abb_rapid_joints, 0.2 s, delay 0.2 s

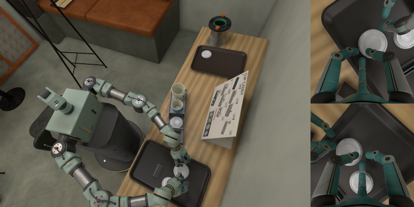R joints 93 33 -98 57 -88 68 -91, 715 -220 47, 34 39 -85, 8 -92 -39, 20, tips 0 -18 146, 16 9 146, -15 9 147. L joints 89 -7 -86 36 -111 73 -85, 705 -115 48, 32 -37 -87, -34 -90 26, 20, tips 0 18 147, 16 -9 147, -16 -9 146. Torso joints 235. Base. Camera 725 -243 1130, -23 40 -89, 96 23 -15
T_ROB_R: MoveAbsJ [92.6,33.4,-97.8,56.9,-88.0,67.8,-90.9], vmax, fine, tool0;
T_ROB_R: g_MoveTo 19.7;
T_ROB_R: Set_thumb [0.0,-17.7,146.4];
T_ROB_R: Set_index [15.7,9.2,146.0];
T_ROB_R: Set_middle [-15.4,8.8,146.7];
T_ROB_L: MoveAbsJ [88.7,-7.2,-86.3,35.8,-111.0,72.6,-85.4], vmax, fine, tool0;
T_ROB_L: g_MoveTo 19.8;
T_ROB_L: Set_thumb [0.0,17.9,146.6];
T_ROB_L: Set_index [15.5,-9.0,146.5];
T_ROB_L: Set_middle [-15.5,-8.8,146.3];
Set_torso [234.7];
Set_base [0.0,0.0,0.0];

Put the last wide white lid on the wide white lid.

T_ROB_R: g_MoveTo 20.2;
T_ROB_R: Set_thumb [0.0,-17.9,146.5];
T_ROB_R: Set_index [16.0,9.3,146.1];
T_ROB_R: Set_middle [-15.8,9.2,146.4];
T_ROB_L: MoveAbsJ [87.9,-8.0,-83.8,30.9,-109.5,71.5,-77.5], vmax, fine, tool0;
T_ROB_L: g_MoveTo 19.9;
T_ROB_L: Set_thumb [0.0,18.0,146.0];
T_ROB_L: Set_index [15.1,-9.0,146.2];
T_ROB_L: Set_middle [-15.5,-8.5,146.1];
Set_base [0.0,-0.2,0.0];
